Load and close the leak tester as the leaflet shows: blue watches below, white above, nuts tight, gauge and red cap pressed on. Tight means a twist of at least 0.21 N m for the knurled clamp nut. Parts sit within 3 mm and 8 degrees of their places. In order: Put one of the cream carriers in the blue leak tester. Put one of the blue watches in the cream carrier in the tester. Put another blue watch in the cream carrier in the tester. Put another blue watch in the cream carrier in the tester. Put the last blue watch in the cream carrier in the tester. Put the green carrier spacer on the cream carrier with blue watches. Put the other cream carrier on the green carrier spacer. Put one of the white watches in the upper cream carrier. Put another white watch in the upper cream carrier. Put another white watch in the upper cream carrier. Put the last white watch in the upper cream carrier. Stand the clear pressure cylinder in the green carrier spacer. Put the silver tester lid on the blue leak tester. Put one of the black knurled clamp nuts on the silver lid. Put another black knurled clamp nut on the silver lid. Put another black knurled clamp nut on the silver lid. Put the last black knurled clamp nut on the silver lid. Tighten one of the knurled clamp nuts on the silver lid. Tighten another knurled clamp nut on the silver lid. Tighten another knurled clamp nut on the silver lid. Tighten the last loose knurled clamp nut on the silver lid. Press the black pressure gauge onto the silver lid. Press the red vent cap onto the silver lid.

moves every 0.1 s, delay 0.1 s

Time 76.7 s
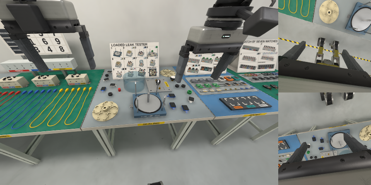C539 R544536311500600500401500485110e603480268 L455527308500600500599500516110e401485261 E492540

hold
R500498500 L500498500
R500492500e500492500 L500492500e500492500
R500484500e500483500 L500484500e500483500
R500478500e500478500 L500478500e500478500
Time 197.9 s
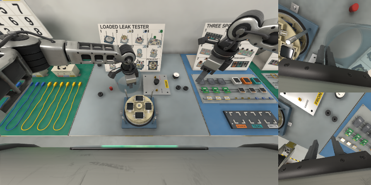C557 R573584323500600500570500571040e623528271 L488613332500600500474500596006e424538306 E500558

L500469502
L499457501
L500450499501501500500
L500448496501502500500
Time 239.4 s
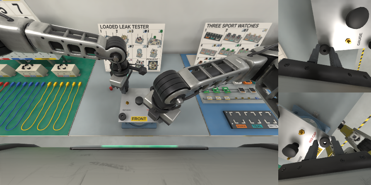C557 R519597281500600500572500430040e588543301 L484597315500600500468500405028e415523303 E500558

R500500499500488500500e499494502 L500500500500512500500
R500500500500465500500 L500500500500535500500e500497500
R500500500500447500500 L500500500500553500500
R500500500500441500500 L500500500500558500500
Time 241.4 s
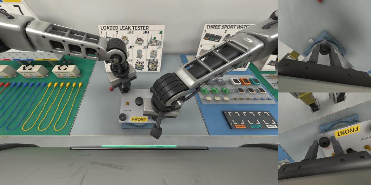C557 R519598281500600500400500497040e583523306 L484598316500600500590500543028e416521304 E500558

R501500500500441500500 L501500499500560500500
R500500500500441500500 L500500499500559500500
R500500500500441500500e495487500 L500500499500559500500e501496500
R500500500500441500500 L500500499500559500500
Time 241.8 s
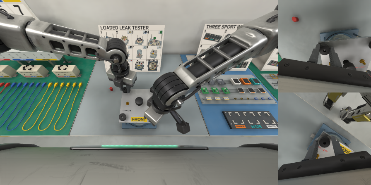C557 R519598281500600500440500420040e582519306 L484598316500600500590500456028e416521304 E500558

R500499500500452500500 L500500499500548500500
R500499500500475500500 L500500499500525500500
hold
hold
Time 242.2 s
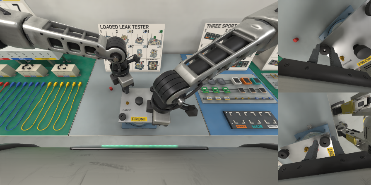C557 R519597281500600500492500400040e580514306 L484597316500600500553500415028e416519304 E500558

R500500500500501500478 L500500500500500500512
hold
hold
R500500500500500500500
R500500500500503500500 L500500500500497500500
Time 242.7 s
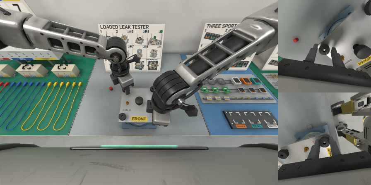C557 R519597281500600500491500400029e580514306 L484597316500600500553500415040e416520304 E500558

R500500500500522500500 L500500500500477500500
R500500500500545500500 L500500500500454500500
R500500500500557500500e503507500 L499500500500443500500e499499499
R500500500500559500500 L500500500500441500500
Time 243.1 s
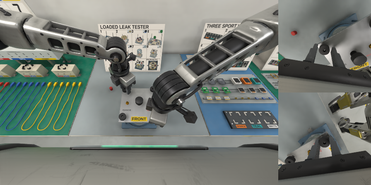C557 R519597281500600500458500409028e581516306 L484597316500600500579500438040e416520304 E500558

R500500500500559500500 L500500500500441500500
R500500500500560500500 L500500500500441500500
R500500500500560500500 L500500500500441500500e500499500
R500500500500559500500 L500500500500441500500
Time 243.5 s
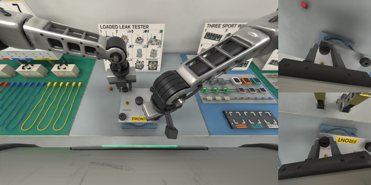C557 R519597281500600500403500476028e583520306 L484597315500600500597500523040e416520304 E500558

R500500500500559500500e501507499 L500500500500441500500
R500500500500559500500 L500500500500440500500
R500500500500559500500 L500500500501440499500e500499500
R500500500500559500500 L500500500501441500500
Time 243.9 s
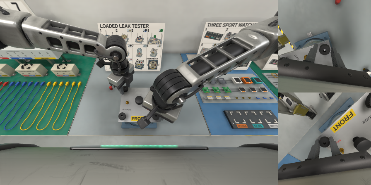C557 R519596281500600500421500561028e584522305 L484596315500600500542500591040e416520304 E500558

R500500500500560500500 L500501500500441500500
R500500500500560500500 L500501500500441499500
R499500500500559500500 L500499500500441499500e498500499
R499500500500559500500 L500500500500441500500
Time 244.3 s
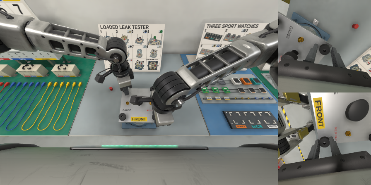C557 R519597281500600500499500600028e585529305 L484598316500600500456500590040e415522304 E500558

R499500500500559500500e502509499 L500500500500441500500
R500500500500559500500 L500500500500440500500
R500500500500560500500 L500500500500440500500
R500500501500560500500 L500500500500441500500
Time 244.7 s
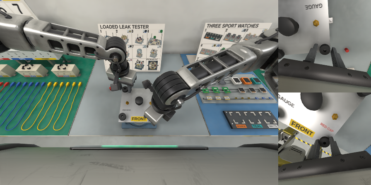C557 R519597281500600500577500564028e586534304 L484597315500600500402500521040e415522304 E500558

R500500501500559500500e502510497 L500500500500441500500e501500499
R500500501500559500500 L500500500500441500500
R500500501500559500500 L500500501500441500500
R500500501500557500511 L500500500500443499477
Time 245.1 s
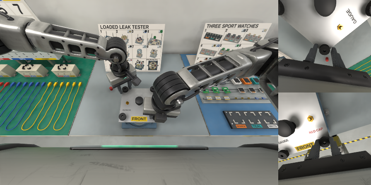C557 R519597281500600500598500479028e587539303 L484597316500600500423500437040e415523304 E500558

R500500501500537500500e501506498 L500500500500463500500
R500501499500514500500 L500500500500486500500
hold
R500500499500497500500 L500500500500503500500
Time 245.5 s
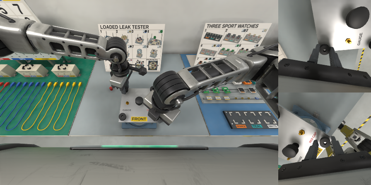C557 R519597281500600500572500430039e588543301 L484597316500600500468500405028e415524303 E500558

R500500500500477500500 L500501500500523500500e500497500
R500500500500454500500 L500501500500546500500
R500500499499443500500e499485504 L500501500500557500500
R500499500500441500500 L500501500500560500500
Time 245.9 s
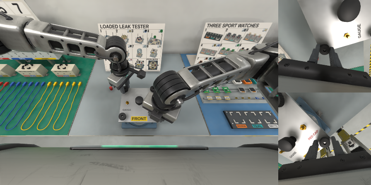C557 R519597281500600500591500459039e588540302 L484596316500600500438500422028e415522304 E500558

R500500500500441500500 L500501500500559500500
R500500500500441500500 L500501500500559500500e500497500
R500500501500440500500 L500501500500559500500
R500500500500440500500 L500501500500560501500
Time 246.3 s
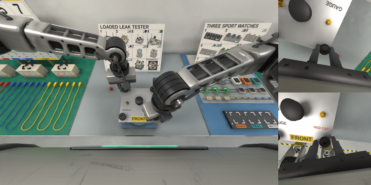C557 R519597281500600500589500545039e587535304 L484597315501600500400501500028e415522303 E500558

R500500500500441500500e498486503 L500501500500560500500
R500500500500441500500 L500501500500559500500
R500500500500441500500 L501501500500559500500e503496501
R500500500499441500500 L501501500500560500500
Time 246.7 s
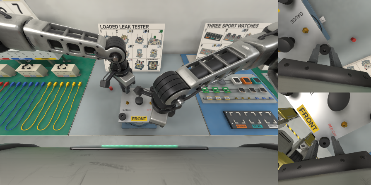C557 R519597281500600500520500598039e585529305 L484597316500600500438500578028e415521304 E500558

R500500500499441500500 L501501500501560500500
R500500501500441500500 L501501500500559500500
R500500500500441500500e497487502 L501501500500559500500
R500500500500440500500 L501501500500560500500
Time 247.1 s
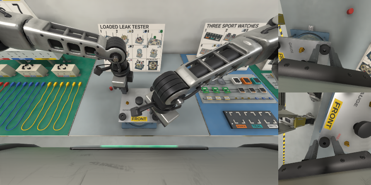C557 R519597281500600500436500577039e584526305 L484597316500600500522500597028e416521304 E500558

R500499500500440500500 L501501500500560500500
R501500500500441500500 L501501500500559500500e500497500
R500500500499441500500 L501501500500559500500
R500500500499441500500e497488501 L500501500500560500500
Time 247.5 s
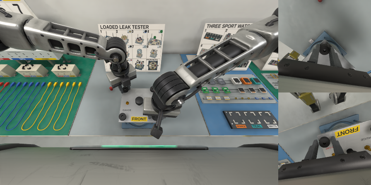C557 R519597281500600500400500497039e583521306 L484597316500600500590500543028e416520304 E500558

R500500501500441500500 L500501500500560500500
R500500501501441500500 L500501500500559500500
R500500500500441500500 L500501500500559500500
R500500500500443500478 L500501500500557500512
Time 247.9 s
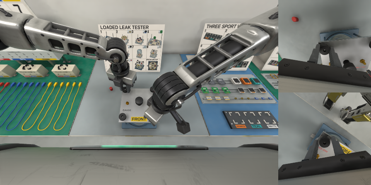C557 R519598281500600500440500420039e581517306 L484598316500600500590500456028e416520304 E500558

R500500500500463500500 L500501500500537500500
R500500500500486500500
L500500500500502500500
R500500500500503500500 L500499500500497500500
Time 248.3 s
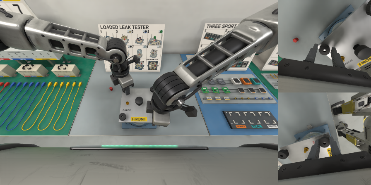C557 R519598281500600500492500400029e580515306 L484598316500600500553500415040e416521304 E500558

R500500500500523500500 L500499500500477500500e501496500
R500500500500546500500e504505500 L500500500500454500500
R500500500500557500500 L500500500500444500500
R500500500500559500500 L500500500500441500500
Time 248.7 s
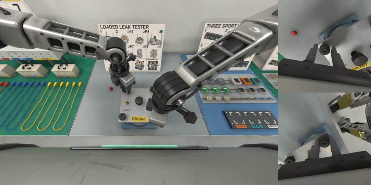C557 R519597281500600500458500409029e581515306 L484598316500600500579500439040e416519304 E500558

R500500500500559500500e505508500 L500500500500440500500
R500500500500559500500 L500500500500441500500
R500500500500560500500 L500500500500441500500
R500500500500560500500 L500500500500441500500e500499500
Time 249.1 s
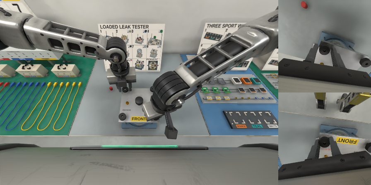C557 R519597281500600500403500476029e582520306 L484597316500600500597500523040e416520304 E500558

R500500500500559500500 L500500500500441500500
R500500500500559500500e502509499 L500500500500441500500
R500500500500559500500 L500500500500440500500
R500500500500560500500 L500500500501440500500
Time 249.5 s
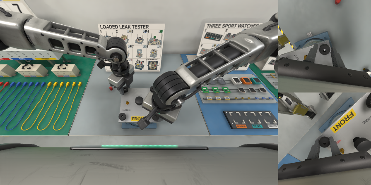C557 R519598281500600500421500561029e584524305 L484598316500600500543500590040e416520304 E500558

R499500500500560500500e502510499 L500500500501441500500
R499500500500559500500 L500500500500441499500
R499500500500559500500 L500500500500441499500e501499500
R499500500500559500500 L500500500500441500500
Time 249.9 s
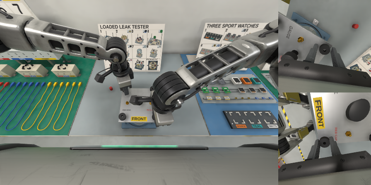C557 R519597281500600500499500600029e585529305 L484597316500600500456500590040e415522304 E500558

R499500500500559500500 L500500500500441500500
R499500500500560500500e503511498 L500500500500441500500
R499500501500560500500 L500500499500441500500
R500500501500559500500 L500500500500440500500
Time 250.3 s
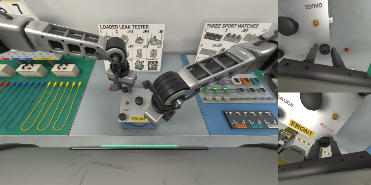C557 R519598281500600500578500563029e586534304 L484597316500600500402500521040e415522304 E500558

R500500501500559500500e502510497 L499501500500440500500e500500500
R500500501500559500500 L500500501500441500500
R500500501500559500500 L501500500500441500500
R500500501500557500500 L500500500500443500500
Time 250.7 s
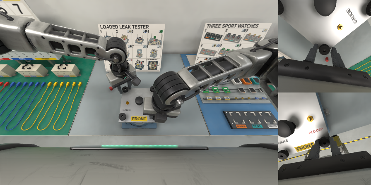C557 R519598281500600500598500479029e588540302 L484597316500600500423500437040e415523304 E500558

R500500501500537500500 L500500500500463500500
R500500501500514500500
L500501500500498500500
hold
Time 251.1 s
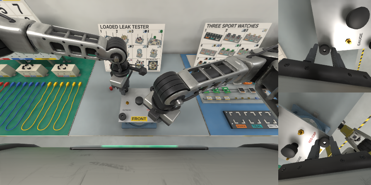C557 R519598281500600500572500430029e588544301 L484597316500600500468500405040e415524304 E500558

hold
R500500501500500500511 L500500500500500500477
hold
R500500500
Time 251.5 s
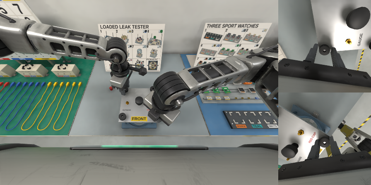C557 R519598281500600500571500430039e588544301 L484598315500600500468500405039e415524304 E500558

hold
R500500499500496500500e499494502 L499500500500503500500
R500500499500477500500 L499500500500523500500
R500500500500454500500 L499500500500546500500e500496500
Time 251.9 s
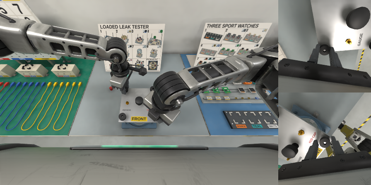C557 R519598281500600500573500432040e588543301 L484598315500600500466500406028e415524303 E500558

R500500500500443500500 L500500500500557500500
R500500500500441500500 L500500501500559500500
R500500500500441500500 L500500501500559500500
R500500500500441500500 L500500501500559500500e500496500
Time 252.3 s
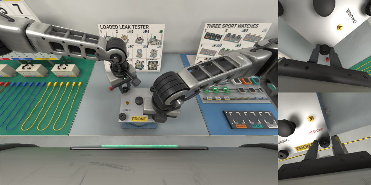C557 R519598281500600500600500503040e587538303 L484598315500600500410500457028e415523304 E500558

R500500500500441500500e497485504 L500500501500559500500
R500500500500441500500 L500500501500560500500
R500499501500441500500 L500500501500560500500
R500500500500441500500 L501500501500559500500
